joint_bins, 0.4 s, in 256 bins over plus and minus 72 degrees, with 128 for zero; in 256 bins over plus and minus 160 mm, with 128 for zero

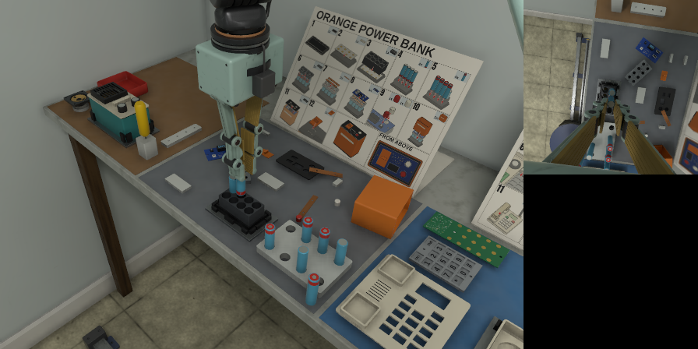R joints 26 40 100 0 40 -26, 735 -346 121, 0 0 -100, 0 -100 0, 17. Torso joints 150. Camera 261 115 643, 52 -57 -64, -73 -69 1

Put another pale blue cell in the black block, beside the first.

128 129 130 127 125 128 15 128
